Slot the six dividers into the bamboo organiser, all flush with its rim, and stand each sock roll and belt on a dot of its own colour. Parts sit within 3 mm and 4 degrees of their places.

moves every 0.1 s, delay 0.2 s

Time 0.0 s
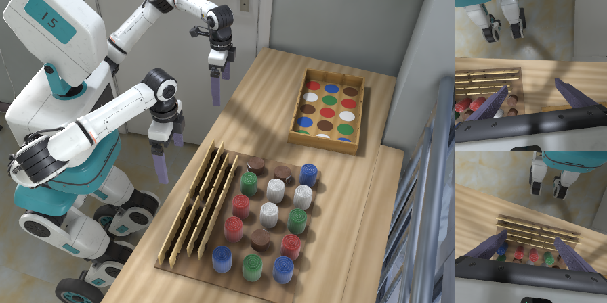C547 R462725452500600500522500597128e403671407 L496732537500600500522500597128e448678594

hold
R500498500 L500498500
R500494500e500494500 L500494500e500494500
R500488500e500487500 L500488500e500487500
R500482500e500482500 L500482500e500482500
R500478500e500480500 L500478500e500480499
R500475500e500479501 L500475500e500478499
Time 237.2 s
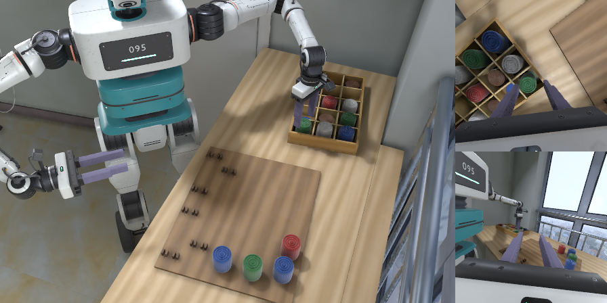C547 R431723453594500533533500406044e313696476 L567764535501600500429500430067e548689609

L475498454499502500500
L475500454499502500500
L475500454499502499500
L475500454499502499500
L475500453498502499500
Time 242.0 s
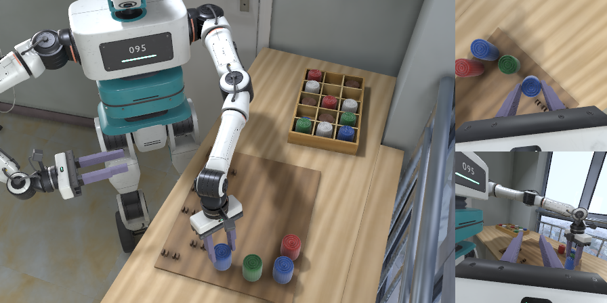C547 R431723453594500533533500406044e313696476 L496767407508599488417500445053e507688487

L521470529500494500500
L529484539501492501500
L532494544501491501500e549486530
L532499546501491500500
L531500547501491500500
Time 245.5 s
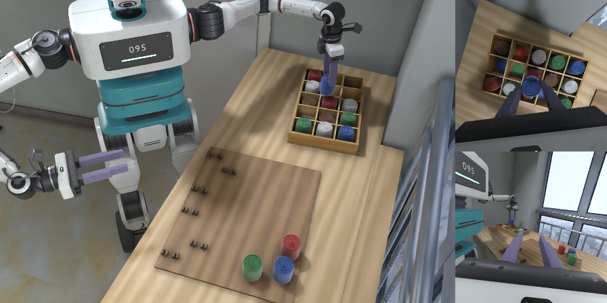C547 R431723453594500533533500406044e313696476 L595749575513599501516499401053e532698623

L520504548500491500500
L519508545501492499500
L514513533501494499500e499503500
L508516519
L504510508501498499500
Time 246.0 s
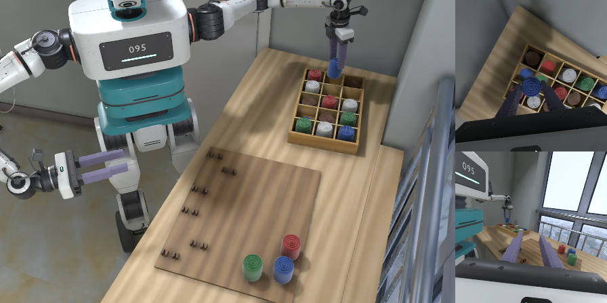C547 R431723453594500533533500406044e313696476 L607751602513599503532499405053e529697626

L501503502
hold
hold
L500509499
L500519499
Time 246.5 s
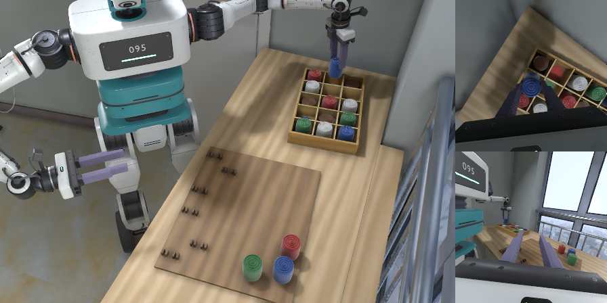C547 R431723453594500533533500406044e313696476 L609755607513599505535500406053e529698626

L500525500
L500527500e498511498
L500525500e500511497
L500521500e499508498
L500516500
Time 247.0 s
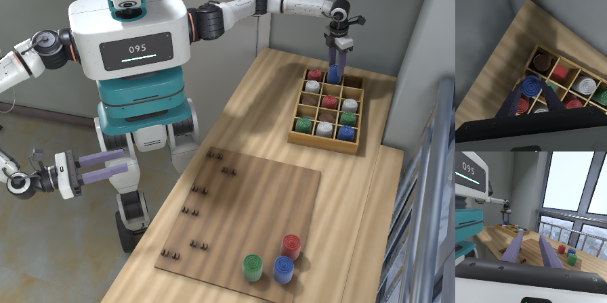C547 R431723453594500533533500406044e313696476 L609765607513599505535500406053e528702625

L500510500
L500505499
hold
hold
L500501500500501500514
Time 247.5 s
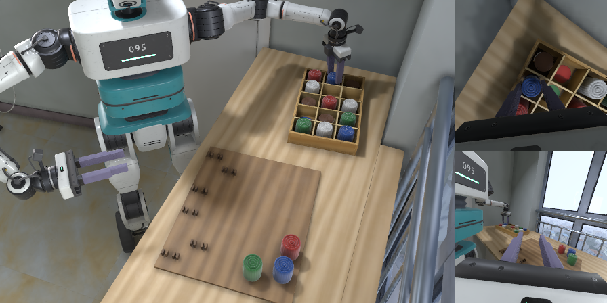C547 R431723453594500533533500406044e313696476 L609773607513599505535500406053e528704624

hold
hold
hold
hold
hold
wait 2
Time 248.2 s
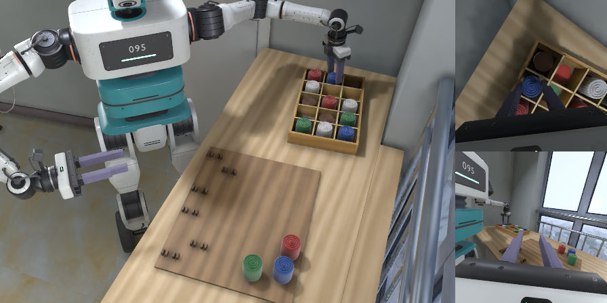C547 R431723453594500533533500406044e313696476 L609773607514599505534500406053e528704624

hold
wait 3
L500488500
L499477497
L496470485500503500500e501493502
L491469472500506500500e502494501
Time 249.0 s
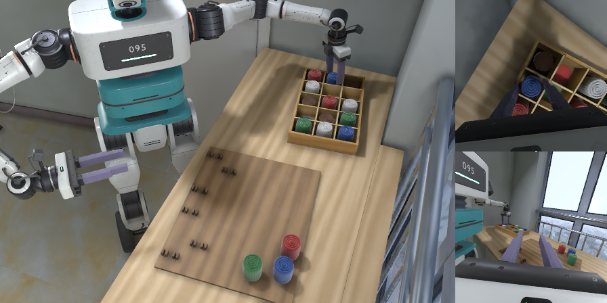C547 R431723453594500533533500406044e313696476 L609771607513599505534500406067e528703625

L487474460500509501500e504494499
L485481453500511501500e507496496
L484487450500512500500e508498495
L484490449499512500500e511498493
L484492449499512501500e515497490
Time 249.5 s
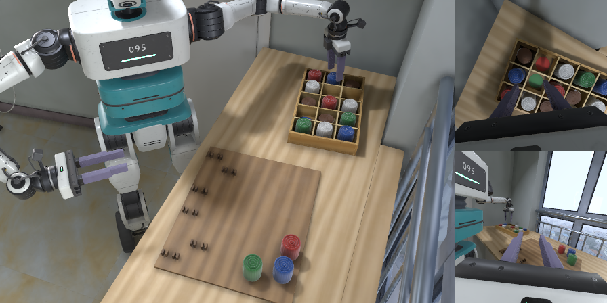C547 R431723453594500533533500406044e313696476 L604757591514599503522500402067e529700625

L483492448500512501500e518496487
L483493448500512501500e519497485
L483493449499512501500e520496483
L483494448499512500500e521495481
L484495448499512500500
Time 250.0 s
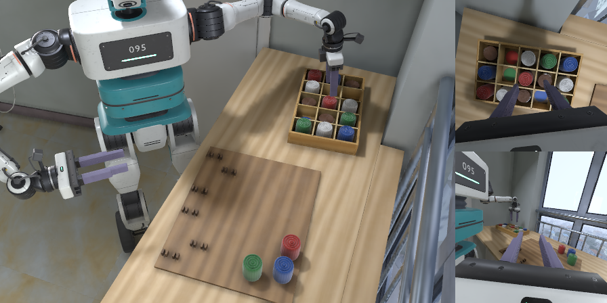C547 R431723453594500533533500406044e313696476 L594752562514599500499501400067e537698619

L484496448499512500500
L483496448500512501500
L483497448500512501500
L483498448499512500500
L483499449499512500500
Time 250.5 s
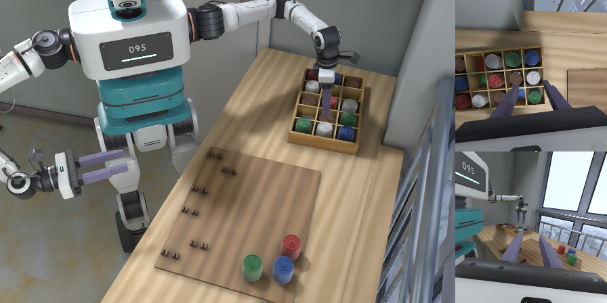C547 R431723453594500533533500406044e313696476 L585749534514599497476501403067e550693606

L483499449499512500500
L483499448499512500500
L483500448500512500500
L483501448500512500500
L483503448499512500500e506486453
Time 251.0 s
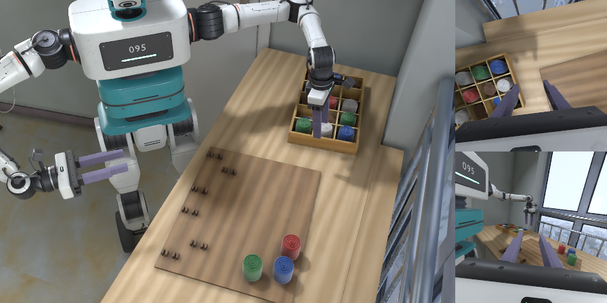C547 R431723453594500533533500406044e313696476 L575749505513599494455500411067e561684584

L483503448499512500500e503486454
L483503448499512500500e499487452
L483504449499512500500e496491453
L484504449499512500500e492493451
L483506449499512500500
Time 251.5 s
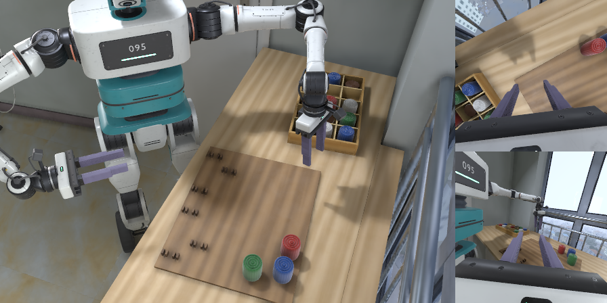C547 R431723453594500533533500406044e313696476 L565750476511599492436501424067e564676556

L484507448499512500500
L484507448499512500500
L483508449499512500500
L483510450499511500500
L484511449499511500500
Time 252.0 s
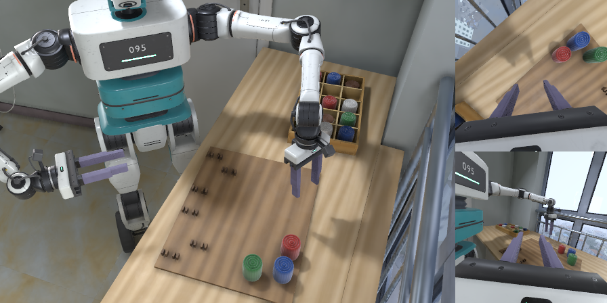C547 R431723453594500533533500406044e313696476 L556754448508599489420500440067e556675529

L485513451499511499500
L486515455499511499500
L490516466499508499500
L494516478499505499500
L499510490
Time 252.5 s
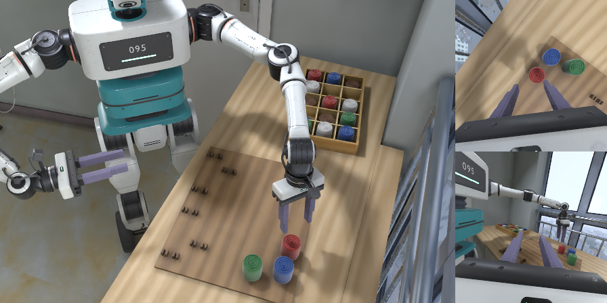C547 R431723453594500533533500406044e313696476 L547760421505599488409500459067e537682503

L500503497
hold
hold
L501500500
hold
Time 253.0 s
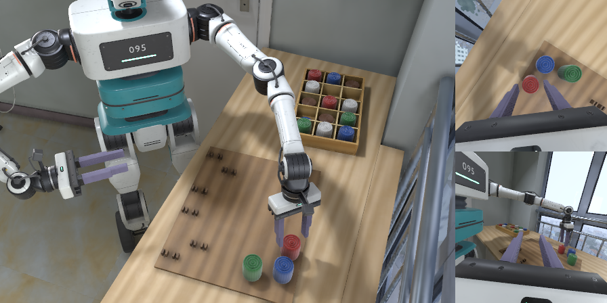C547 R431723453594500533533500406044e313696476 L545765415505599487407500463067e529687497

L501504500
L501512501
L500517502
L501517501
L501513500
hold
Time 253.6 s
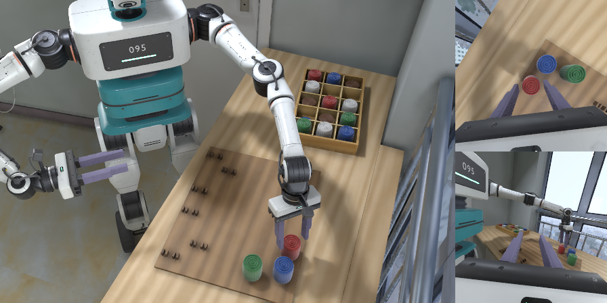C547 R431723453594500533533500406044e313696476 L545769416505599487407500463067e529689498

hold
hold
L500500500500500500483
hold
hold
hold
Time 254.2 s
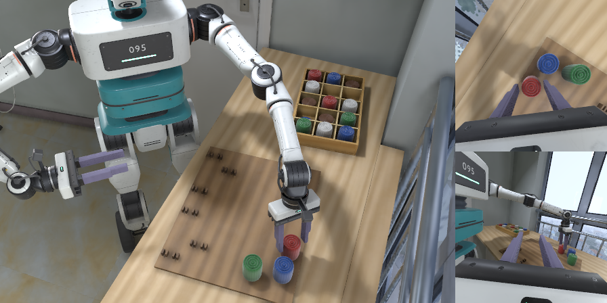C547 R431723453594500533533500406044e313696476 L545772416505599487407500463067e528691497

hold
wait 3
L500489501
L500475501
L501460500
L501454503
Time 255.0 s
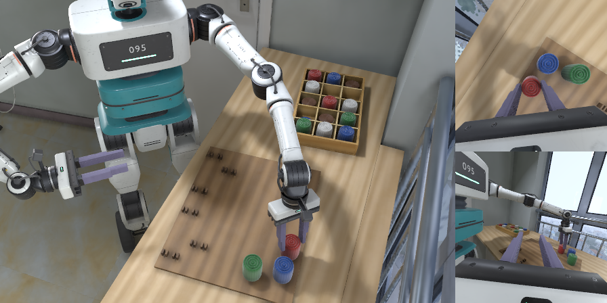C547 R431723453594500533533500406044e313696476 L545771416505599487407500463053e529690497

L508459517
L515471534
L520484546e543482546
L522494550e538488548
L522500551
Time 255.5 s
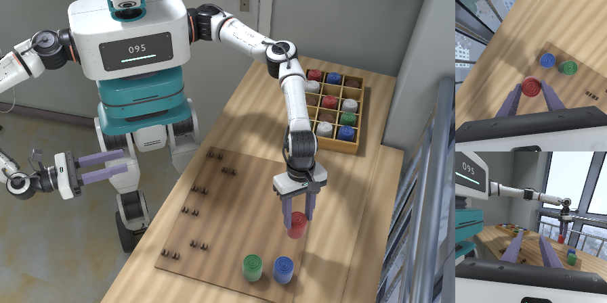C547 R431723453594500533533500406044e313696476 L549750423506599486407501463053e541677507

L523501551
L523501552501499501500
L523501552
L523501551
L523501551
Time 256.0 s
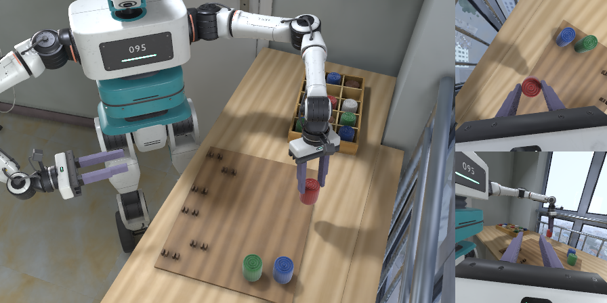C547 R431723453594500533533500406044e313696476 L561748451506599486407500462053e559674535

L523501551
L523500550
L523500550
L522500550501499500500
L522500550
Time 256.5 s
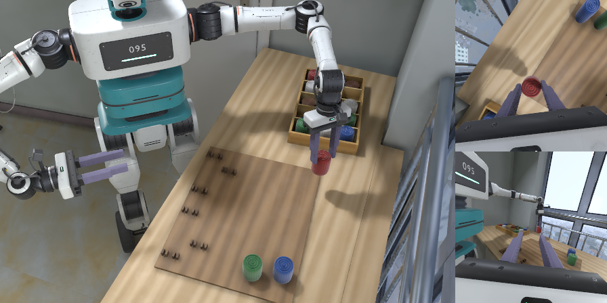C547 R431723453594500533533500406044e313696476 L574749478505599486407500462053e564678563

L523500551
L523500550
L522500550e486515536
L523501550
L523501550500499500500
